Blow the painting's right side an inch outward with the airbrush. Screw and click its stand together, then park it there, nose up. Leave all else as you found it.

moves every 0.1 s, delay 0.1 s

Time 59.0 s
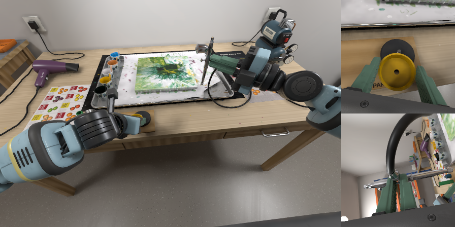C549 R529554349415498552498600500008e631568267 L467605333515571569598500479058e391582263 E494549

L500501500
hold
hold
hold
L503502511
L505504523
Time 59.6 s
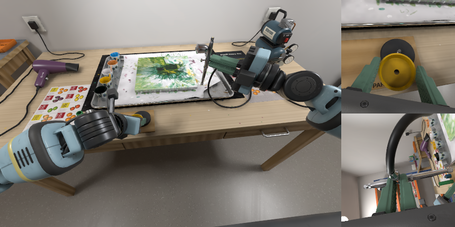C549 R529554349415498552498600500008e631568267 L467606334515571569598500479058e391583263 E494549

L506505527
L506504524
L503503515
L501503505
L500503500
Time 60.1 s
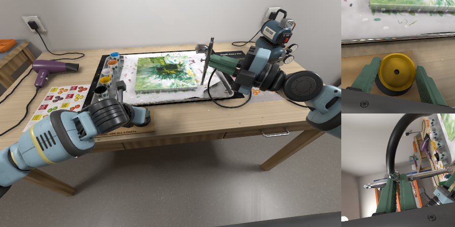C549 R529554349415498552498600500008e631568267 L469608345515571569598500479058e396582268 E494549

L500504499
L500506500
L500507500
L500507500
L500507500
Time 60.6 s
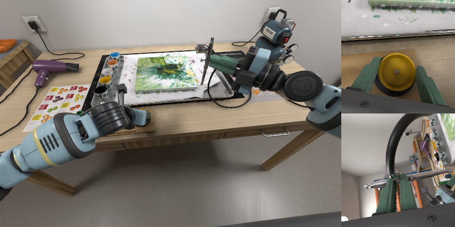C549 R529554349415498552498600500008e631568267 L470611345515571569598500479058e396583267 E494549

L500505500
hold
hold
L500501499499500500512
hold
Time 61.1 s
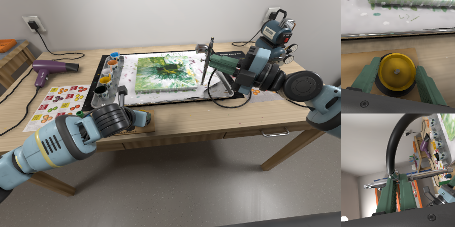C549 R529554349415498552498600500008e631568267 L470612345515570569598500479060e396584267 E494549

hold
hold
L499495500500499499500
L497487498499496497500
L493485497497492494500
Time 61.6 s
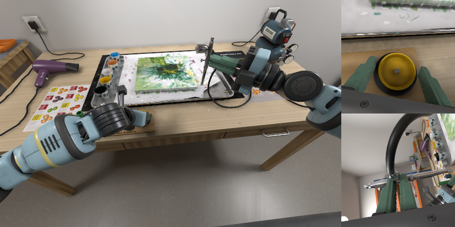C549 R529554349415498552498600500008e631568267 L469611345515571569598498481070e396584267 E494549

L490491498494486489500
L487498500491480484500
L484500501489475480500
L481500501487470477500
L478499500486465476500
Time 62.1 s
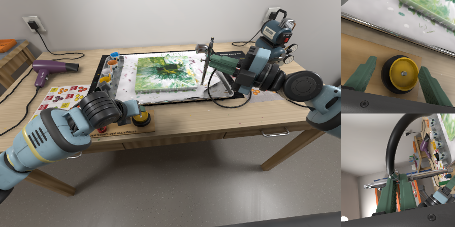C549 R529554349415498552498600500008e631568267 L462608344512577563594471517070e396585265 E494549

L477499500486462476497
L477499500486460476500
L476499500486459477495
L477499500486459478500
L477499500486458480495
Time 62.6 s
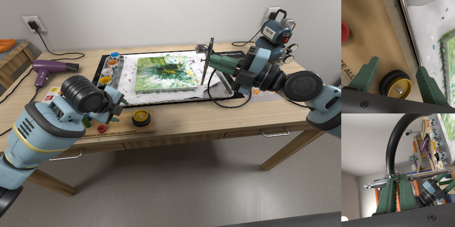C549 R529554349415498552498600500008e631568267 L450607344509587549537452579063e399591263 E494549

L477499501487457482500
L476498501488456483495
L476499500488455485500
L477499499488455486495e506496507
L478498500488454488500e491484508
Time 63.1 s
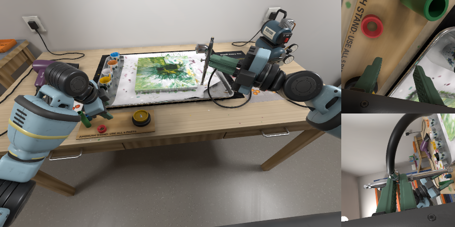C549 R529554349415498552498600500008e631568267 L437607344506594533452474584048e405593265 E494549

L476498500488453490495e479474508
L476498500489453491500e476470507
L476498500490453492500e477469506
L476497500490453494500e481470505
L478497500491455496500e487474505
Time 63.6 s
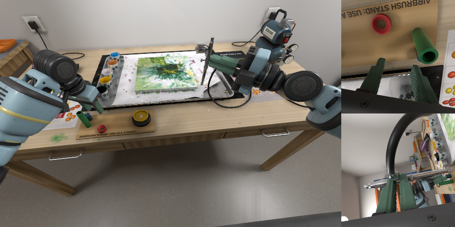C549 R529554349415498552498600500008e631568267 L425606344502599516401499517043e396580269 E494549

L481498500492459497500e490477505
L483499499493465498500e495484504
L485498499494471499500e497488503
L489498500496477499500e498490503
L492499500497483500500e499494502
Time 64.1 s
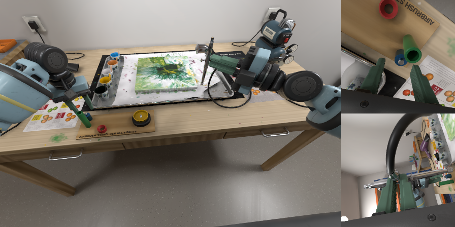C549 R529554349415498552498600500008e631568267 L415604343500600502412501452043e391570271 E494549

L496500500498490500500
hold
hold
hold
L501512500
L502523501
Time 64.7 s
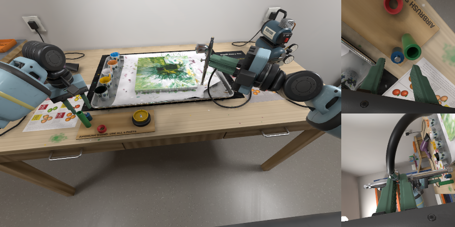C549 R529554349415498552498600500008e631568267 L413604343500600500419500441043e391568272 E494549

L502526501
L501520500
L500511499
hold
hold
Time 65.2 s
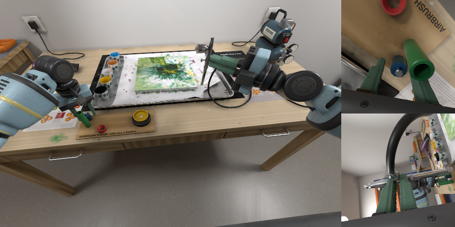C549 R529554349415498552498600500008e631568267 L414615343500600500419500441043e392573271 E494549

L500500500500500500460
L500500500500500500460
L500500500500500500461
hold
hold
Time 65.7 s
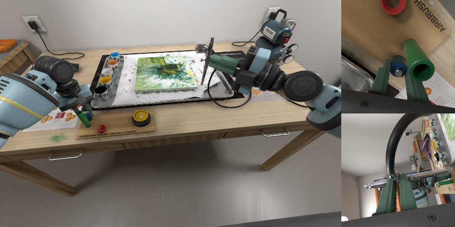C549 R529554349415498552498600500008e631568267 L414615344500600500419500441024e392573271 E494549

hold
hold
hold
L500499500
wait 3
L504488504500497500500
L510477510500493500500
L521476519500485500500
L532483524500476500500
L544489518500469501500
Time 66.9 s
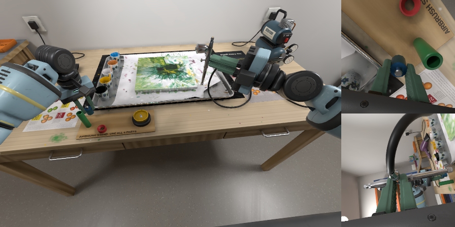C549 R529554349415498552498600500008e631568267 L419607348501600500427500432024e397569276 E494549

L550494506500464501500
L552498495501461500500e525508508
L553500488501460500500e521511504
L553501485500460500500e517505504
L550502485500462499500e512497505
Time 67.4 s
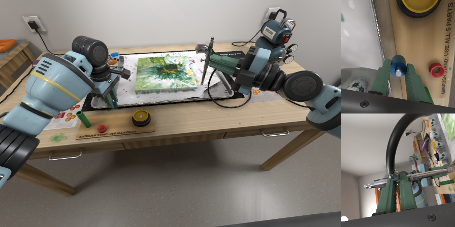C549 R529554349415498552498600500008e631568267 L445604351500600500485500401024e414570283 E494549

L543501486500466499500e511495505
L536501488500472499500e514501503
L527501491500479500500
L519501493500485500500
L509501496500492500500
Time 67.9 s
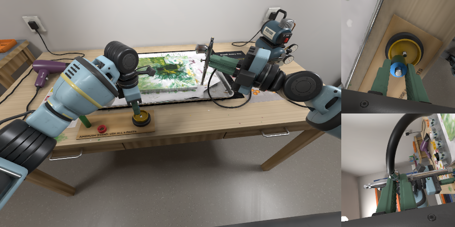C549 R529554349415498552498600500008e631568267 L467605344500600500540500408024e421571285 E494549

L503500499
L500500500
hold
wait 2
L499501500
L498502500
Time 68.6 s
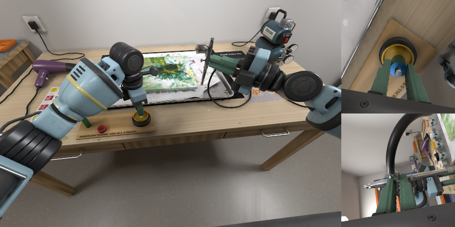C549 R529554349415498552498600500008e631568267 L469606343500600500547500412024e423572285 E494549

L498503500
L500503500
L500503500
L500504500
L500505500
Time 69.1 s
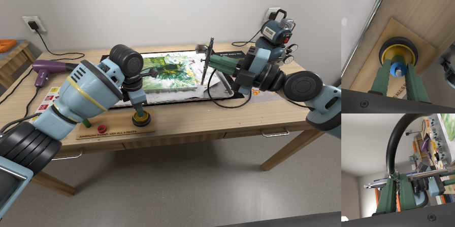C549 R529554349415498552498600500008e631568267 L469607343500600500547500412024e422572285 E494549

L500506500
L500505500
L500504500
hold
hold
hold
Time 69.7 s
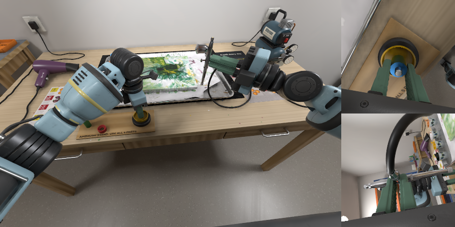C549 R529554349415498552498600500008e631568267 L469609343500600500547500412024e422574285 E494549

L500502500500516500500
L500502500500533500500
L501502500500545500500
L501502500500552500500e493490502
L501502499500555500500
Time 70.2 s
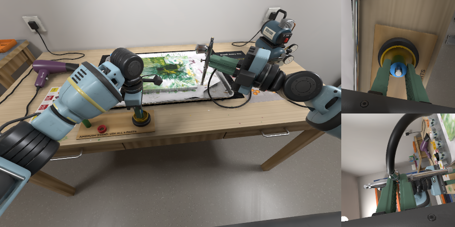C549 R529554349415498552498600500008e631568267 L469609343500600500498500400024e421572285 E494549

L501502499500556500500
L501502499500556500500
L501503499499556500500
L500503498499556500500e496491502
L500502498500556500500
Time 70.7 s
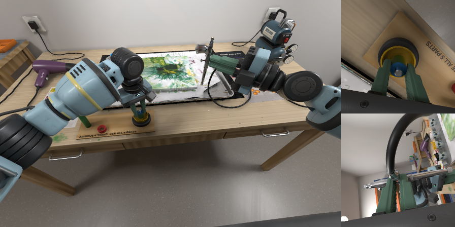C549 R529554349415498552498600500008e631568267 L469609344500600500413500450024e419567286 E494549

L500502498500556500500
L499503498500556501500
L499503499500556501500
L498503499499556501500e497493501
L498503499499556501500
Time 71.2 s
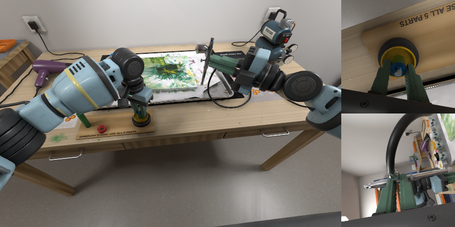C549 R529554349415498552498600500008e631568267 L470609343501600500413500549024e417564287 E494549

L498503499500556501500
L497503499500556500500
L497503499500556501500e496493500
L497503499500556501500
L497503500500555501500
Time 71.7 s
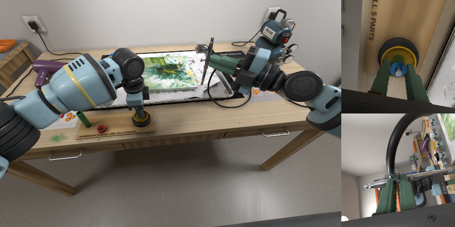C549 R529554349415498552498600500008e631568267 L470609343501600500499500600024e416560287 E494549

L497503500500555501500
L496503500500556500500
L496503501500556500500e496494500
L497503501500555501500
L497503501500555500500
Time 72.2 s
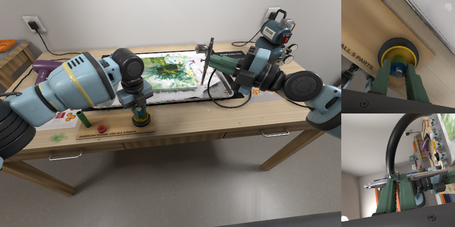C549 R529554349415498552498600500008e631568268 L470609343500600500585500553024e415557288 E494549

L497503501500555500500
L498503501501549500500
L498503502500539500500
L499503502500523500500
L499503501501509500500
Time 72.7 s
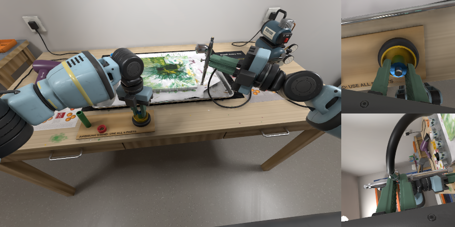C549 R529554349415498552498600500008e631568268 L469609343500600499596500471024e415556288 E494549

hold
hold
L500501501
L500500500500500500511
hold
hold
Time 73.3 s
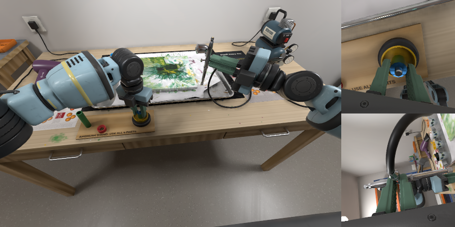C549 R529554349415498552498600500008e631568267 L469609342500600500594500467034e415556288 E494549

hold
L500499500500498500500e499496500
L501500500500485500500e501497501
L501500501500470500500
L501500500500459500500
